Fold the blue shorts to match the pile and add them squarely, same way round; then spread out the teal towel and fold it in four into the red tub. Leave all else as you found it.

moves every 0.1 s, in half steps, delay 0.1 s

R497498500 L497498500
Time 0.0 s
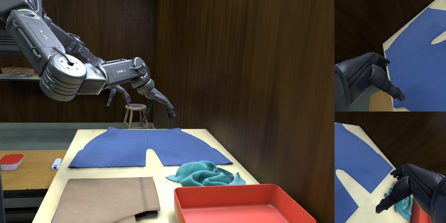C513 R492567502500600500594500534081t513490603i518589604m503590605r489590602l476588586e433524428 L442573584500600500406500466081t513510603i518411604m503410605r489410602l476412586e373506631

B504497500
B513488500
R502500499 L502500499 B525477500
B534469500
B537467499
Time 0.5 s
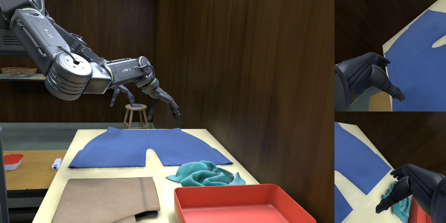C513 R502566499500600500594500534081t513490603i518589604m503590605r489590602l476588586e444524424 L452573580500600500406500466081t513510603i518411604m503410605r489410602l476412586e384506627

B533471499
B522480500
hold
hold
hold
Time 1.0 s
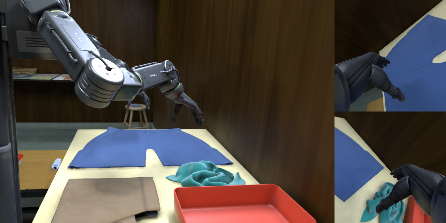C513 R515566493500600500594500534081t513490603i518589604m503590605r489590602l476588586e456524418 L465573574500600500406500466081t513510603i518411604m503410605r489410602l476412586e395506622

hold
hold
hold
hold
hold
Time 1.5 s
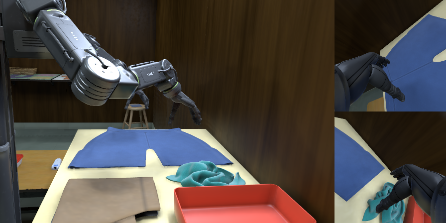C513 R516567493499600500594501534081t513490603i518589604m503590605r489590602l476588586e456524419 L465573575500600500406500466081t513510603i518411604m503410605r489410602l476412586e395506622

hold
hold
hold
hold
hold
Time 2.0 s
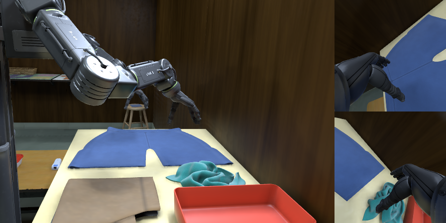C513 R515567493500600500594500534081t513490603i518589604m503590605r489590602l476588586e456524419 L465573575500600500406500466081t513510603i518411604m503410605r489410602l476412586e395506622

R514490509500502500500t500501500i500499500m500499500r500499500l500499500 L519486518500502500500t500499500i500501500m500501500r500501500l500501500
R528480520500504500500t500505501i500497501r500498500l500498501 L538474538500504500500t500495501i500503501r500503500l500502501
R545472530500506500500t500502501i500498501m500498500l500499501 L557466556500506500500t500498501i500502501m500502500r500502500l500501501
R550470533500508500500t500504501i500498501m500499500l500498501 L565462563500508500500t500496501i500502501m500501500l500502501
R551470535500508500500t500502501m500499500r500499500l500499500 L566462564500508500500t500498501m500501500l500501500
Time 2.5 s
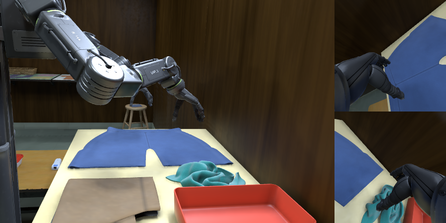C513 R521563497499600500595501532081t513493604i518587605m503588605r490588602l476587587e459524424 L472569582499600500405499468081t513507604i518413605m503412605r490412602l476413587e396503623

R550470533502508499500t500501500i500498500m500497500r500498500 L566458564500508497500t500499500i500502500m500503500r500503500
R550470533500508497500t500504501i500499500m500499500r500497500l500501500 L566458564500506497500t500496501i500501500m500501500l500499500e521466503
R550470533500508497500t500511502i500497501m500498501r500497500l500501500 L565458563500508497500t500489502i500504501m500503501r500504500l500499500
R550470533499508498500t500501500i500499500m500499500 L567458561t500499500i500501500m500501500r500502500
R550470533500508500500t500508501i500495501m500497500r500497500l500499501 L568460563500508500500t500492501i500505501m500503500r500502500l500501501
